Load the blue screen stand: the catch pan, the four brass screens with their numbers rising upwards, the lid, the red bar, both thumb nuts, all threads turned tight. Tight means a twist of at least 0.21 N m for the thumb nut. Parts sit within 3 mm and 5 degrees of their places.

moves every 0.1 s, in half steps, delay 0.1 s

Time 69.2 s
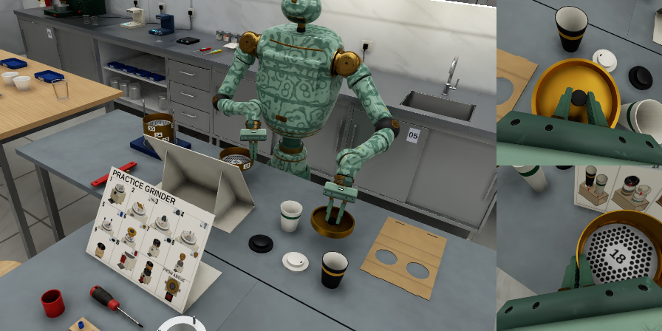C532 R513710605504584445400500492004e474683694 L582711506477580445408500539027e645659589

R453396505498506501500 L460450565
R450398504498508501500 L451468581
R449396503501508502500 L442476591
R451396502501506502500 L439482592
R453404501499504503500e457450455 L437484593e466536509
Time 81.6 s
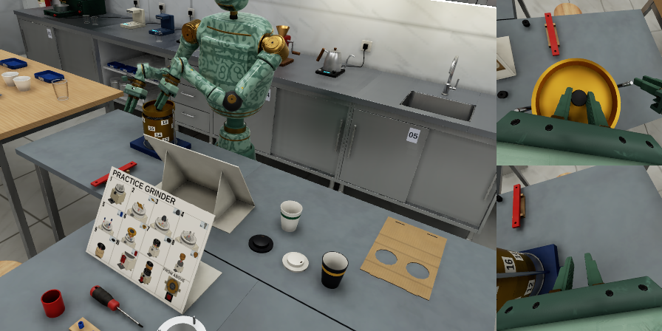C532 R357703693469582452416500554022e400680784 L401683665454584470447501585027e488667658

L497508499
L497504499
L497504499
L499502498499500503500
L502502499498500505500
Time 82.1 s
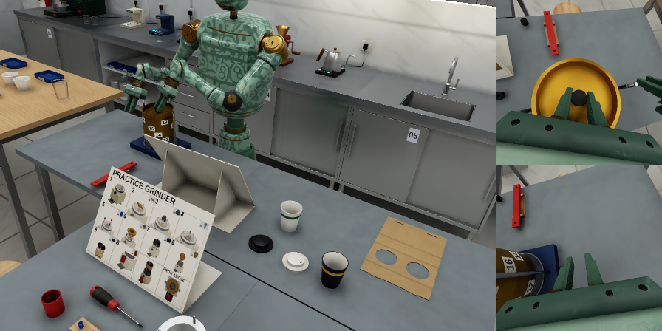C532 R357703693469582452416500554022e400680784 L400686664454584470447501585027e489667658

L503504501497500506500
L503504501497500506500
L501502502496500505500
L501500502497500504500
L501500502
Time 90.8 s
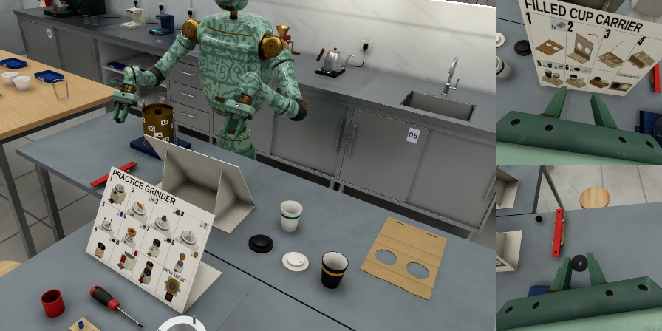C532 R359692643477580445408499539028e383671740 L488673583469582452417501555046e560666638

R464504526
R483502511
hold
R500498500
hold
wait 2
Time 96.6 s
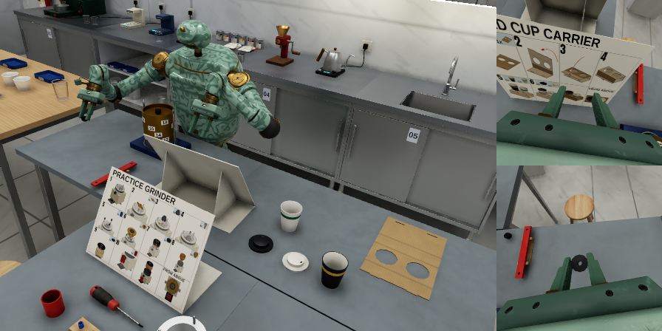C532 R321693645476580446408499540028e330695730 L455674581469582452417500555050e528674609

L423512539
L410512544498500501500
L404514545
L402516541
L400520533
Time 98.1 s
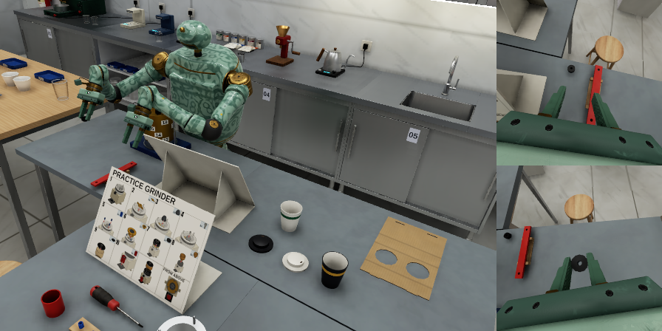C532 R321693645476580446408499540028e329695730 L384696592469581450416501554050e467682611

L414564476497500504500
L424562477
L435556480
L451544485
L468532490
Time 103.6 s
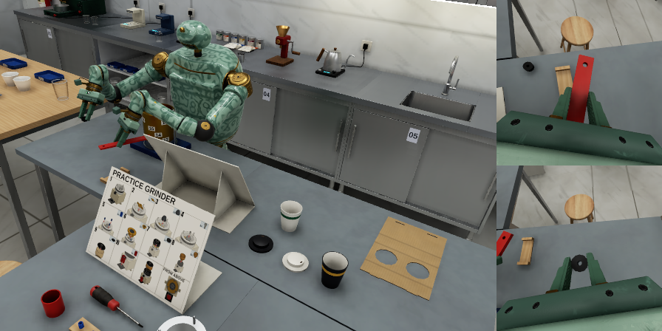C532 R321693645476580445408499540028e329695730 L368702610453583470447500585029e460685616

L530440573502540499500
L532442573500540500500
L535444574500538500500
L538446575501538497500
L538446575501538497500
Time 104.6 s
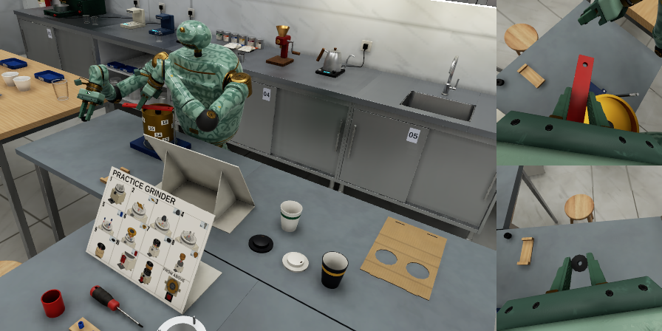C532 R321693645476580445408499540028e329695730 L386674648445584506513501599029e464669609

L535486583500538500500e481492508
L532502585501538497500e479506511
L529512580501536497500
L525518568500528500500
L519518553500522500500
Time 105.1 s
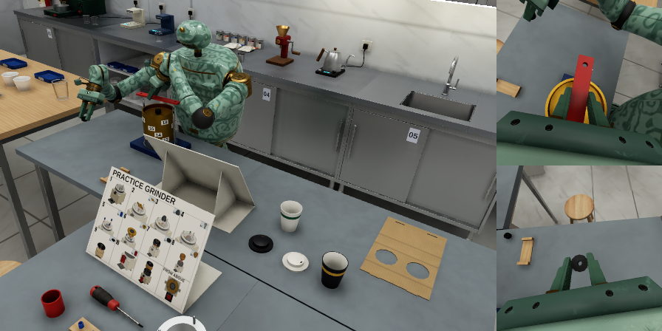C532 R321693645476580446408499540028e329695730 L394672668451584524544500590029e459668611

L511512533500514500500
L507508517
L504504507500502500500
hold
L500500500
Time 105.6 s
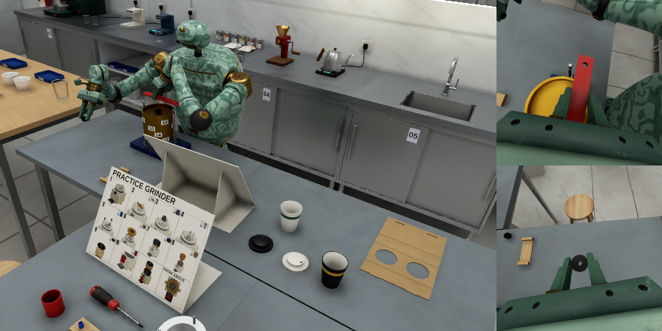C532 R321693645476580446408499540028e329695730 L397675676454584529554501584029e457672613

hold
hold
hold
L497498495499500498500
L492500486
L486502478498500496500
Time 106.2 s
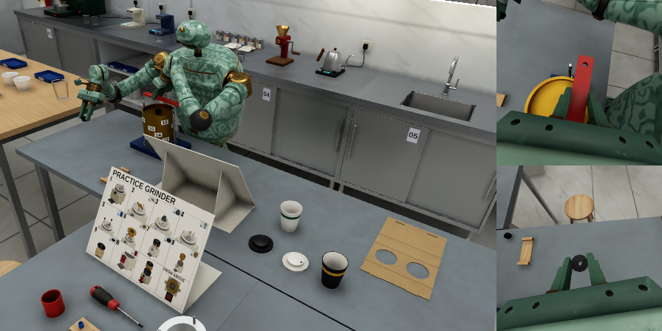C532 R321693645476580445408499540028e329695730 L397675676454584529554500584029e457672613

L481504474497500495500
L485504481498498496500
L492502489499496498500
L498502496
hold
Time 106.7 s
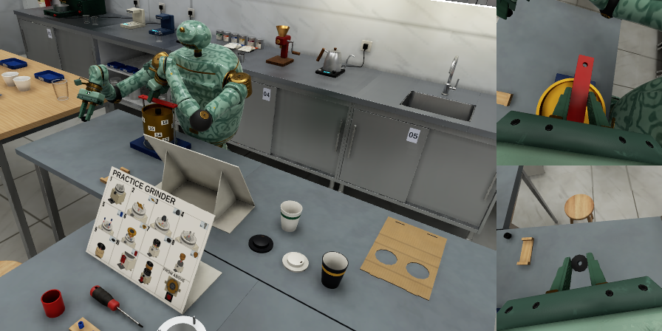C532 R321693645476580446408499540028e329695730 L393677671457586528553500585029e458672613

L503504501
L503506501
L501510502e498516505
L501510502
L500510500502500499500
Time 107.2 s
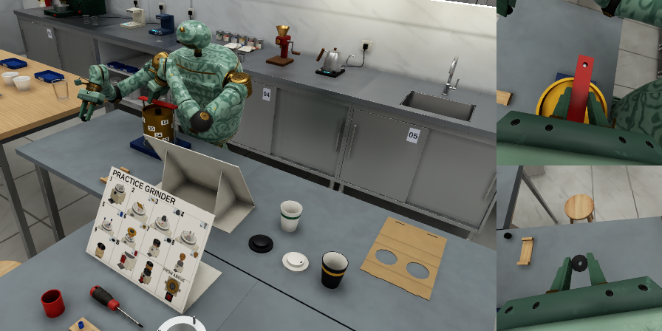C532 R321693645476580446408499540028e329695730 L393678671456586527553500585029e458674613

L502506499504502500500
L500504500504504500500
L499504498504504500500
L499504498504504498500
L499504498504502498500
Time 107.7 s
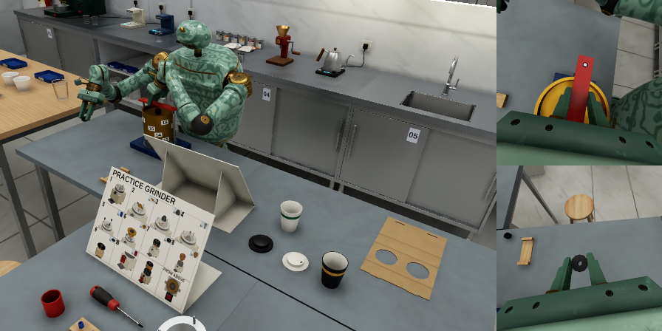C532 R321693645476580446408499540028e329695730 L393680670458585531555497584029e458677614

L499508498
L499514498503502501500
L499516498
L499516498501502502500
L500514500502502504500
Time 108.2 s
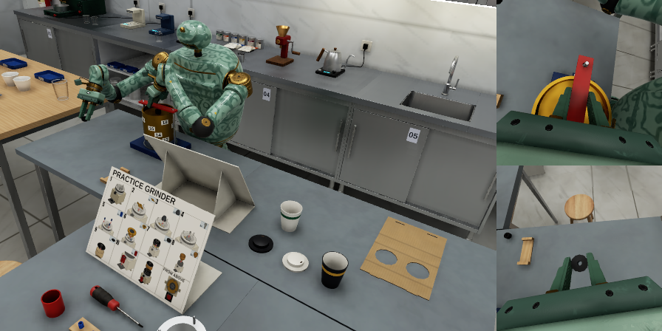C532 R321693645476580445408499540028e329695730 L393683670458585533554494584030e459680615

L500510500503502505500
L502506499501502506500
L502504499497500506500
L503504501494500506500
L501502502494500501500
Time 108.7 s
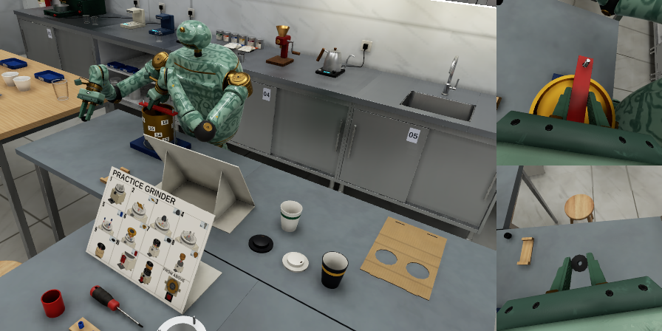C532 R321693645476580445408499540028e329695730 L393685670454582533555497584029e461686616

L501502502495500498500
hold
hold
L501502502497500499517
hold
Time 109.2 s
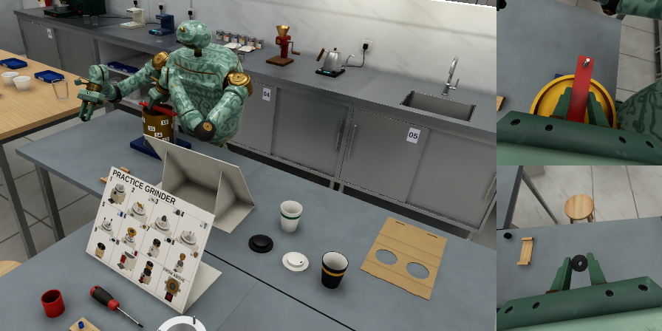C532 R321693645476580446408499540028e329695730 L393685670453583531554499584032e461685616

hold
hold
L503496501
L501494502
L500486500
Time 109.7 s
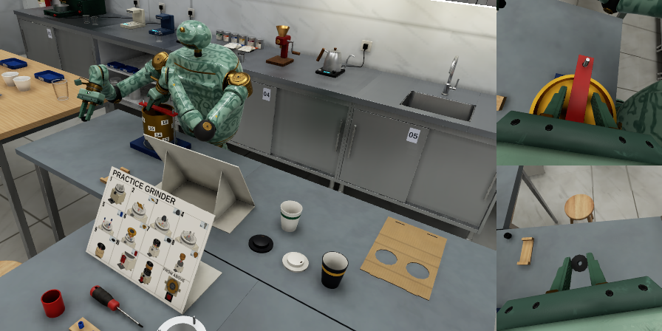C532 R321693645476580445408499540028e329695730 L393685670453583530554500584046e461684615

L499474498500498500500
L498462492500492500500
L494454485500486500500
L492456472501478502504e500460487
L488466456501470502500e507470487
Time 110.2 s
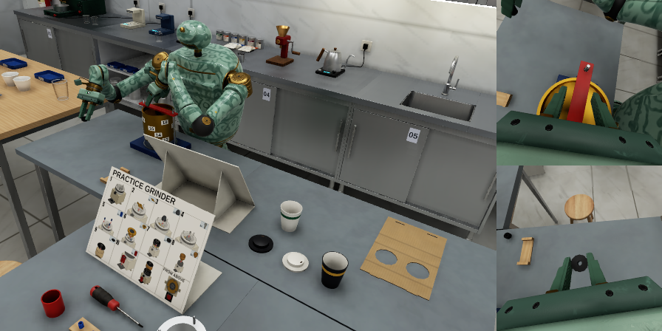C532 R321693645476580445408499540028e329695730 L392678669452583527550500587046e460677613

L485486442501464502500
L484504432501462502500
L485516424501462502500
L485522422501460502500
L485524422498460501500e522518495
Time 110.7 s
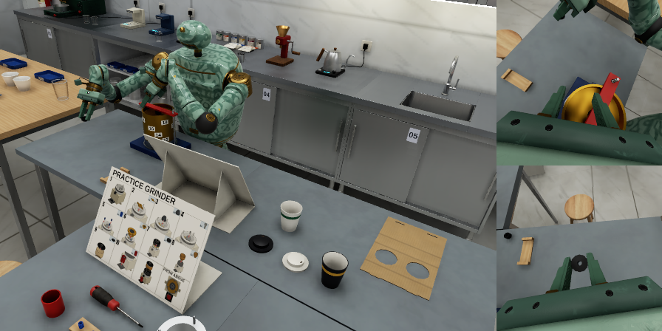C532 R321693645476580445408499540028e329695730 L388676653444582512521500598050e464673610

L486524419498462501500
L486524419499462503500
L486526419499462503500
L487526421498462501500
L488524422498462501500
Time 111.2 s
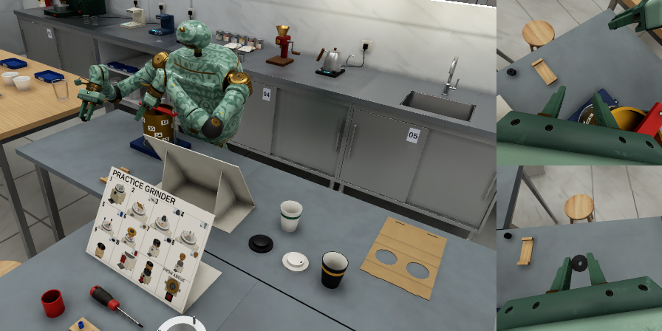C532 R321693645476580446408499540028e329695730 L384682632443581492486500599050e470678609

L487524421499460503500e502516504
L488528422499460503500e499520507
L490532426498462501500e498518508
L491536428498462501500
L493540431498462501500
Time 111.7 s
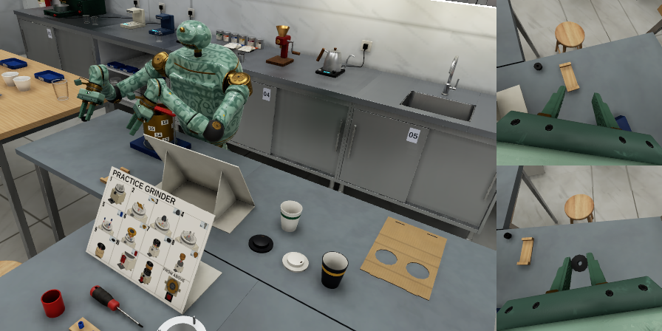C532 R321693645476580446408499540028e329695730 L381690611448581472452500588050e471682610

L493544431498462501500
L494546433499462503500
L494546433497462504500
L495546432496460502500
L496546434498460501500
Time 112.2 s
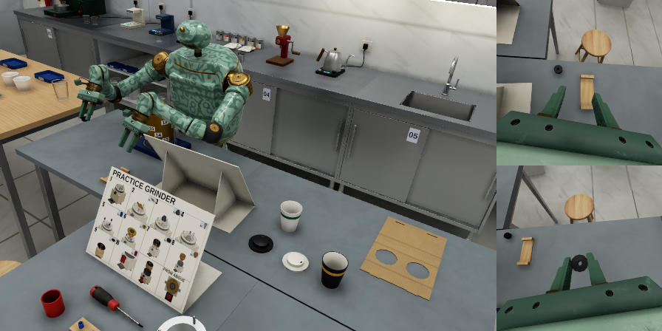C532 R321693645476580446408499540028e329695730 L379702592460580455425500567050e469685612

L495546435498462501500
L495546435498462501500
L494544438498464501500
L495542444498468501500
L497538456498474501500
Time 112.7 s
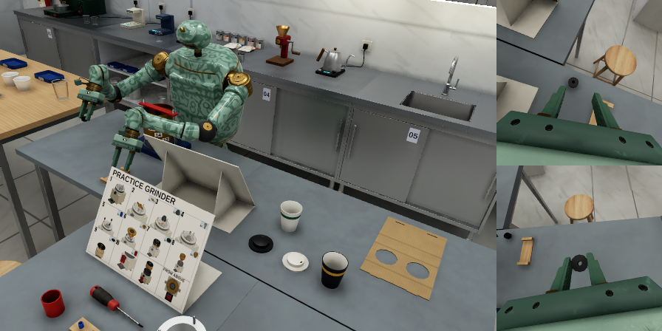C532 R321693645476580446408499540028e329695730 L378714574478579443407501537050e461685616

L496530468498482501500
L497518481498490501500
L498510492
L499504498500498500500
hold
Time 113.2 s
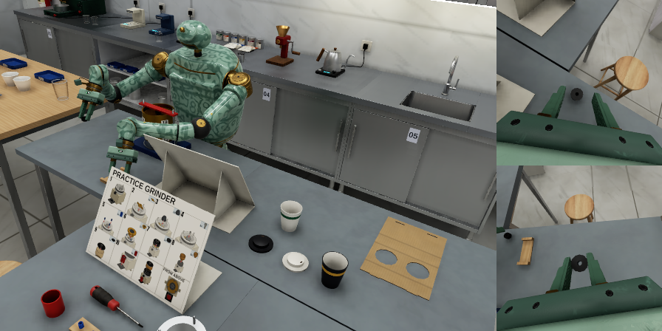C532 R321693645476580446408499540028e329695730 L378722566487579440403501523050e455684619

hold
hold
L501508497
L499518494499500503500
L497530490
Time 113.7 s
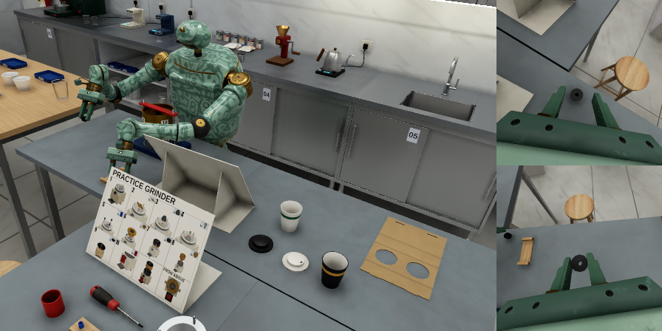C532 R321693645476580446408499540028e329695730 L378723566487579440402501522050e455683619

L498540488
L499542489
L500538496
L500528500
L500516500
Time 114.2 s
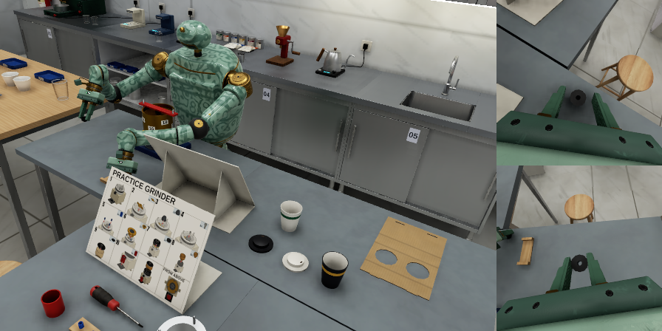C532 R321693645476580446408499540028e329695730 L377733563486578440403500522050e453685621

L500506500
hold
hold
L501500502500500500460
L501500502500500500460
L501498502500500500461
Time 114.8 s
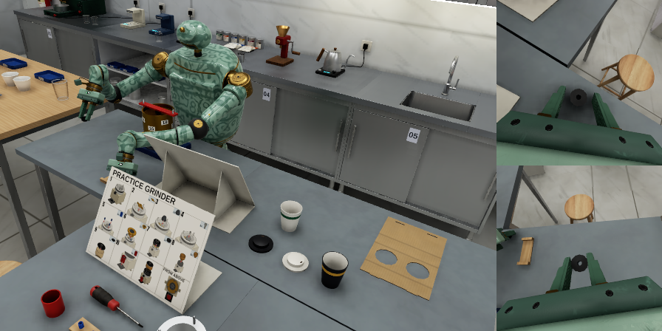C532 R321693645476580446408499540028e329695730 L377735563486578439403500522039e453686622

hold
L500496500
L500490500
L499478503500502500500
L497464506500504500500
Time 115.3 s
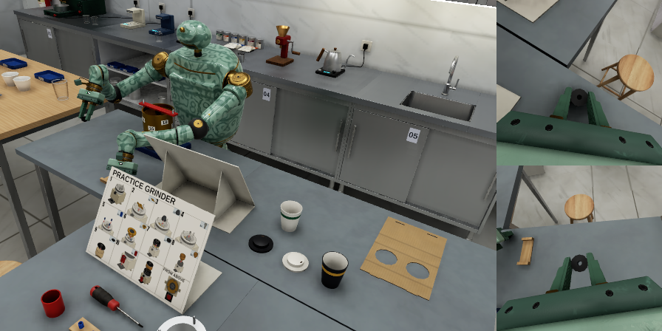C532 R321693645476580446408499540028e329695730 L377733564486578440403500523029e453686622

L493446513500508500500
L490430519500512500500
L494422531500518500500
L504424546500522500500
L519434558500524500500
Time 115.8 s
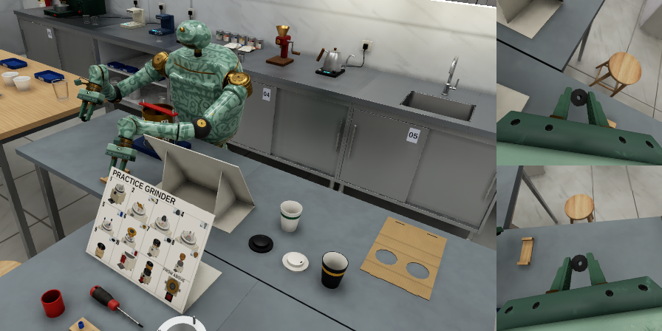C532 R321693645476580445408499540028e329695730 L375718569479578442406500533029e456683618

L536446567500524500500
L551456575500524500500
L559462577500524500500
L566470576501524497500
L572478571501524497500
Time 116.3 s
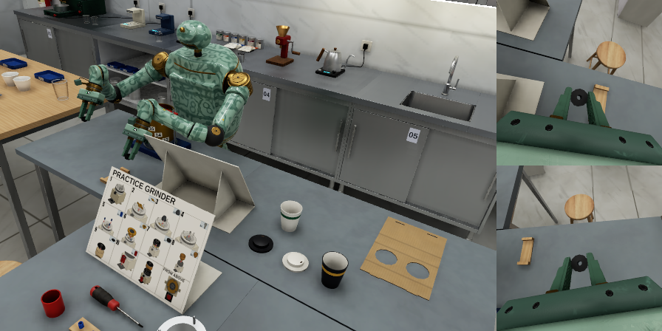C532 R321693645476580445408499540028e329695730 L386705587466578447415499553029e471689613

L579490567502524499500
L585498561502524499500
L582502556501522497500
L573506547501520497500
L556506536502514499500
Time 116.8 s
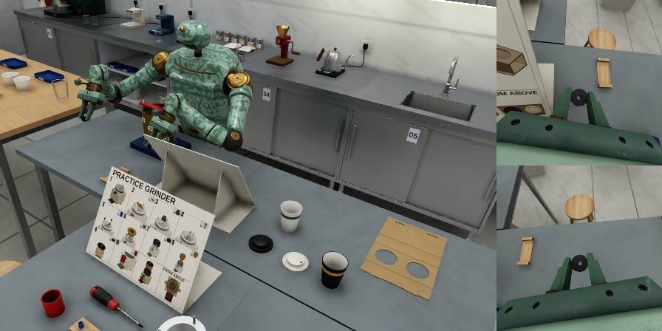C532 R321693645476580445408499540028e329695730 L408703604456578456430500571029e495692610

L536504524502510499500
L519502515
hold
L503500501
hold
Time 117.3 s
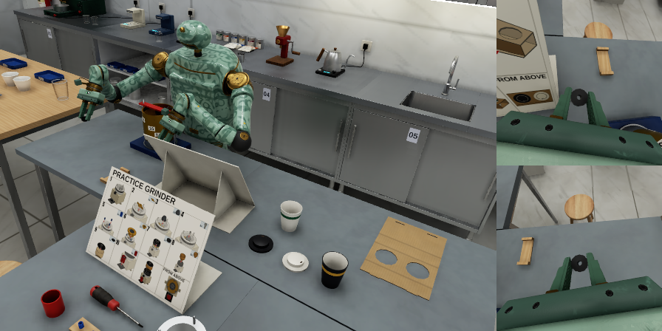C532 R321693645476580446408499540028e329695730 L413703607454578458433500574029e500692610

hold
R501494502 L501496502
R501486502e489472513 L501488502e508474494
R501474502e484448522 L501476502e512452493
R502464504e488434524 L501464502e515438499
R504454503498498501500e493428522 L502454504e514432501
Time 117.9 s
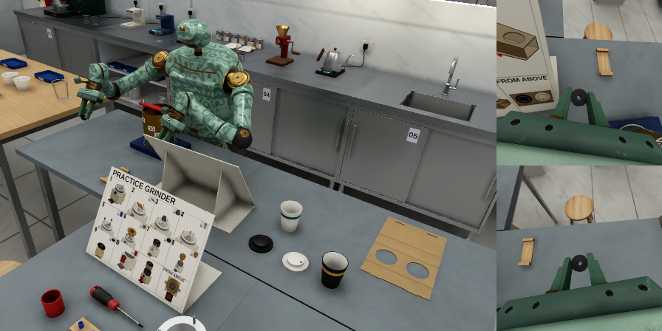C532 R321691645475580446408499540028e328689732 L413701607454578458433500574029e501687609

R503448501e494426519 L502446504e513428502
R501442502e496426514 L501442502e510428502
R501448502e500434509 L501450502e510436506
R501452502e502440508 L501452502e511440508
R503454501e504442507 L500454500498500501500e509444509
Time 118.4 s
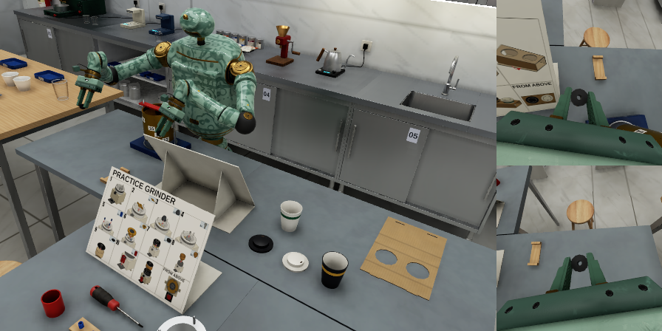C532 R321677645475580445408499540028e326671737 L413687608454578458433500574029e504669609

R501454502e504444507 L501454502e509446509
R500454500e506444506 L501454502e509446509
R500454500e506444506 L500454500e508444507
R502454499e505444504 L500454500e506444508
R503458501e506450506 L501458502e506450508
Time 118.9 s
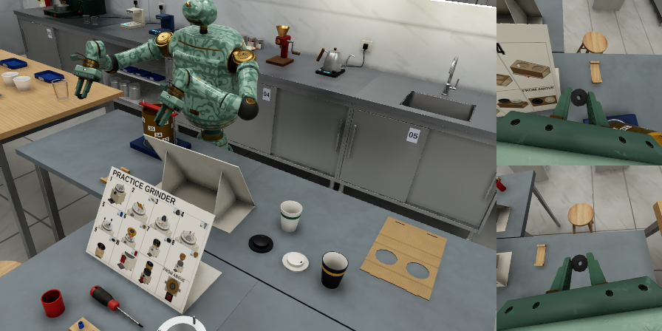C532 R321665645475580445408499540028e328656738 L413675608454578458433500574029e506654611

R501458502e505450504 L501458502e506450508
R501458502e505450504 L501460502e506450508
R500456500e504446503 L500456500e506446506
R500458500e504448503 L500456500e506448506
R500458500e504450503 L500458500e506450506
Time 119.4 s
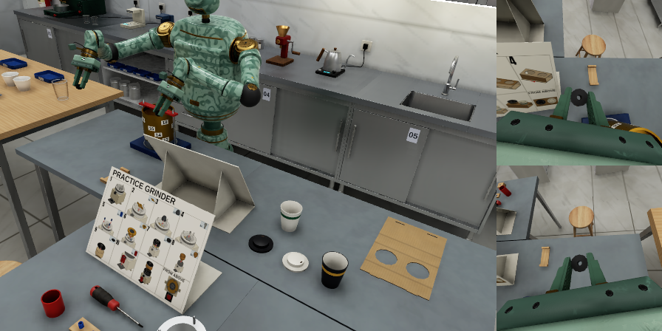C532 R321654645475580445408499540028e329642740 L413664608454578458433500574029e507640613

R501460502e504450503 L500460500503500501500e506452506
R501458502500500500500e504448503 L500456500e506448506
R501462502e504450503 L501460502e506450506
R500466500e505452504 L501468502e506454506
R500478500500500500500e502462504 L502478499e505464504
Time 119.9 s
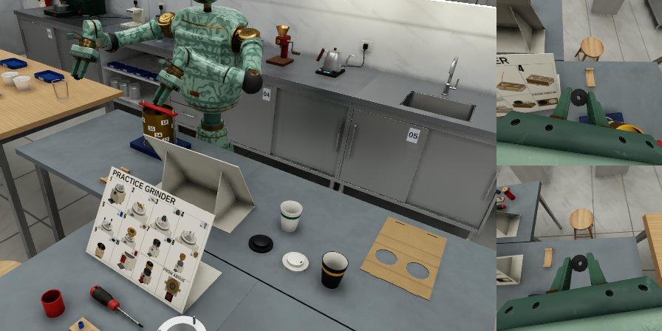C532 R321644645475580445408499540028e330629741 L413654608453578459433499574029e508627615

R500490500e501478502 Le503478501
hold
hold
hold
R501496502500500500500
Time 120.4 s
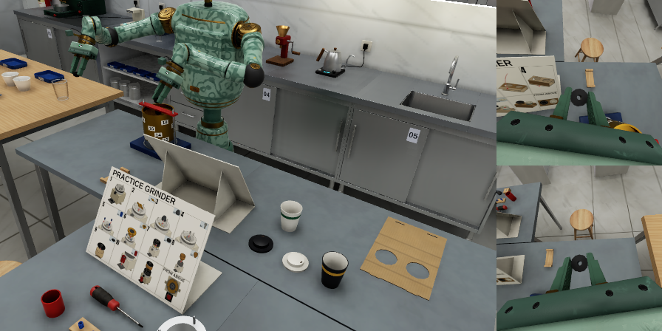C532 R321641645475580445408499540028e330624742 L413651607454578459433499574029e509622616

hold
B496499500
B485497500
B472494501
B460492501
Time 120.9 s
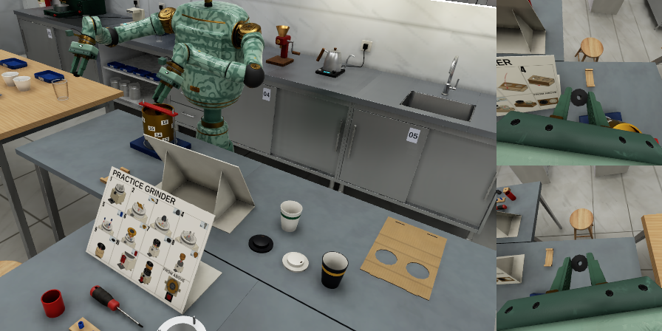C532 R322642647476580446408499540028e332624747 L414652610454579459433499574029e511622621

B449490501
B442488500
B438487501
L499498503 B436487501
B438487501
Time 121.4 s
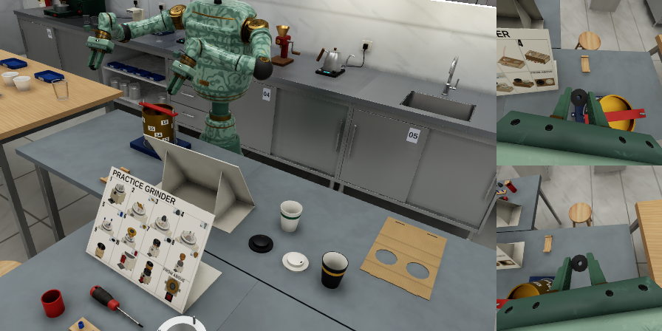C532 R333641675476580445408499539028e343624775 L426651638454578458433499574029e522622650

B444488500
B451490501
B462492501
B474494500
B488497500
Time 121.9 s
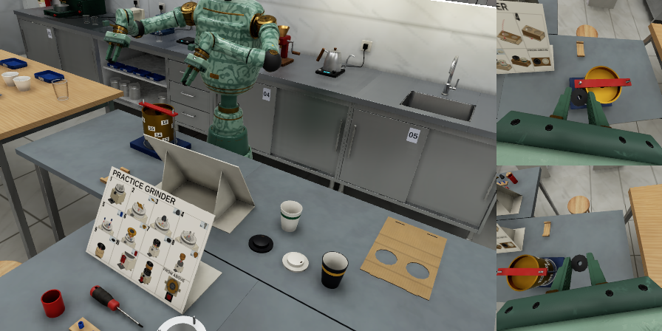C532 R342641698476580445408499539028e351624795 L435651662454578458432499574029e530622670

hold
hold
hold
hold
hold
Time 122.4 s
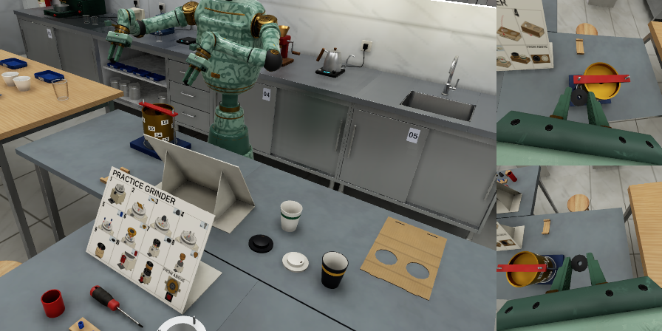C532 R343641700476580445408499539028e352624798 L436651664454578458432499574029e531622673

hold
hold
hold
hold
R509504500 L497506499
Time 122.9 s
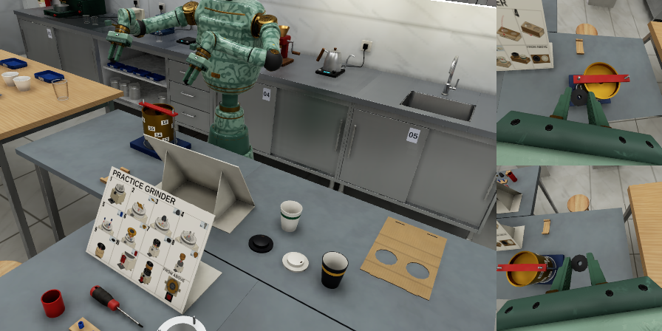C532 R343641701476580445408499539028e352624798 L436651664454578458432499574029e531622673

R520512494 L493516495
R535526486500498500500 L485534488
R552538479500496500500 L477548483
R570552474500496500500 L471562479499500498500
R582560471500494500500 L468568478
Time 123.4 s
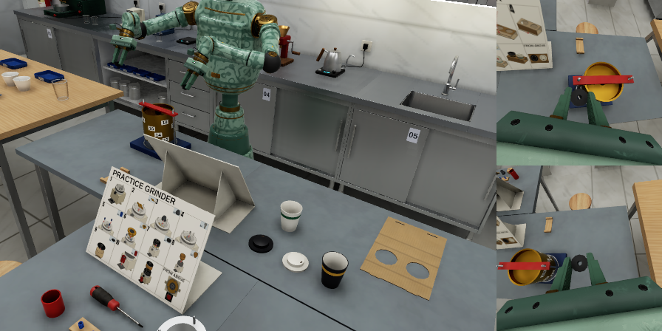C532 R350646698476580445407499538028e353627795 L433658662454578458432499574029e529625674

R585564469499494498500 L473560483500502500500
R587564468497494499500 L482546487500502500500
R585562469498494501500 L489528492
R579560470 L496514497
R566554472499496498500 L498506501
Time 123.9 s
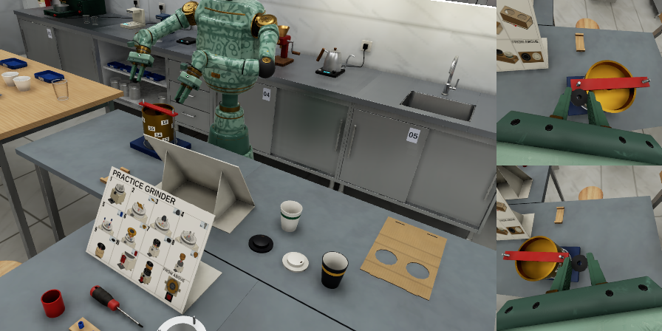C532 R372663690479580443406499533028e360637787 L426672657455579459433501574029e524632676

R551542477
R532526488
R515516494500498500500
R506508499
hold
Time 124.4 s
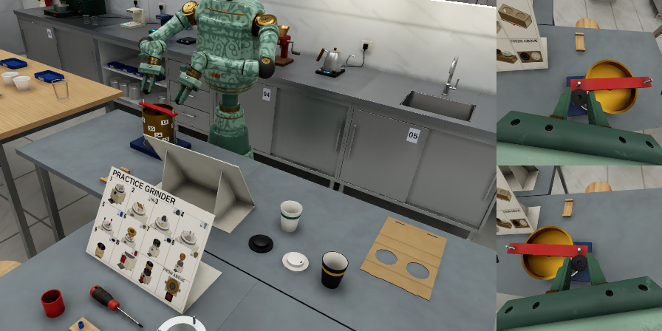C532 R383673684481580443405499531028e366643781 L426672657455579459433500574029e524632676

R501500502
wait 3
R500498500
hold
R499500494 L495500496
R494502485 L490504489
R489504474 L481506481
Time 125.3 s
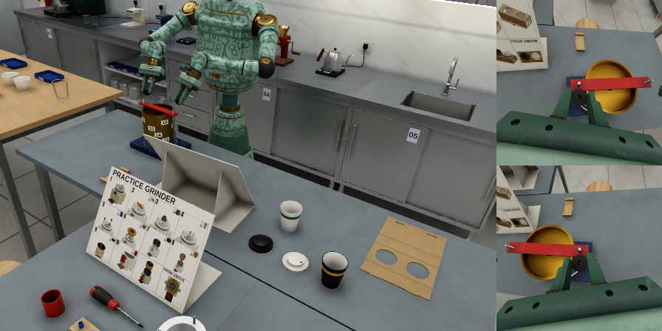C532 R383674683481580443405499531028e367643780 L425673656455579459433500574029e523632676

R487504466501500502500 L475508475
R489504470 L476508476
R492506480 L484510483
R496508493500500500500 L492508493
R502508499 L497508499
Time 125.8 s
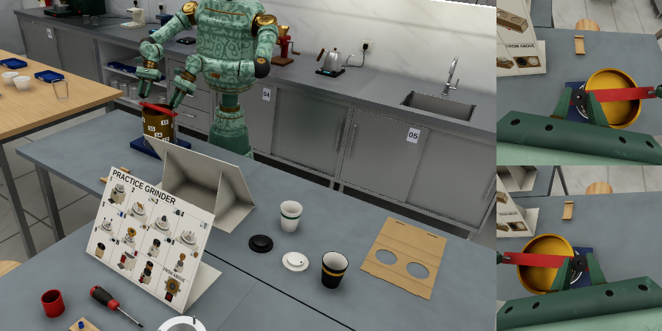C532 R380675677480580443405498531028e369642776 L420675651455579459433500574029e518633677

R501508502 L501508502
R500510500 L503512501
R500514500 L502514499
R500516500 L500514500
R500514500 L500512500
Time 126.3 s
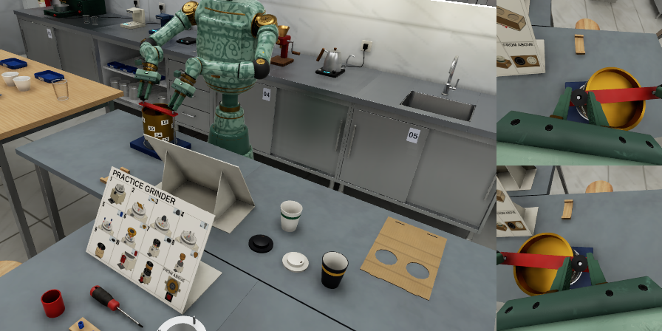C532 R380678677481580443405499531028e369643776 L420678651454579459433501574029e518634677

R500508500 L500508500
L501504502
hold
L500500500
hold
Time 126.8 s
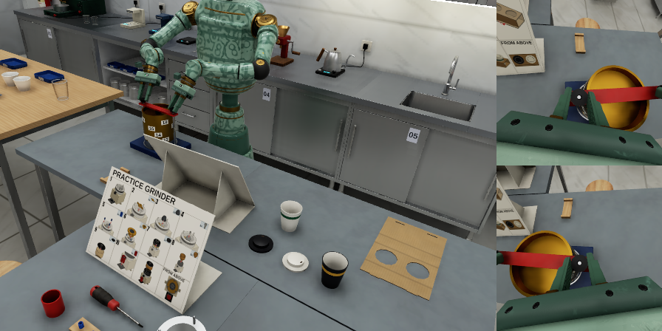C532 R380680677481580443405499531028e370643776 L420680651454579458433501574029e518635678

R500500500500500500518 L500500500499500498517
hold
L500498500
hold
hold
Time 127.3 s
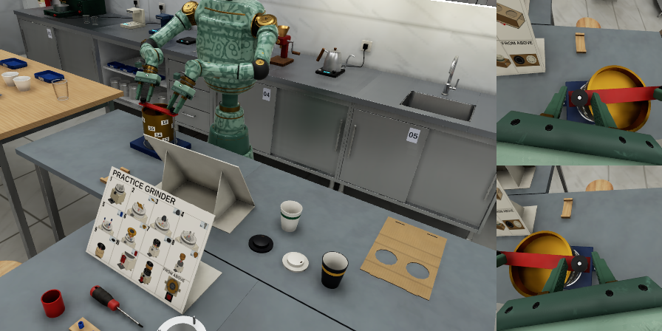C532 R380680677481580444405499531046e370643776 L420680651455579458433501574046e517635678

R502500499504498500500 L501500502505498497500
R502500499512496498500e506496486 L501500502510496493500
R501502502522494495500 L501500502517494484500
R500502504530492493500 L503502501523490479500
R502500504535488493500 L501502502526488477500
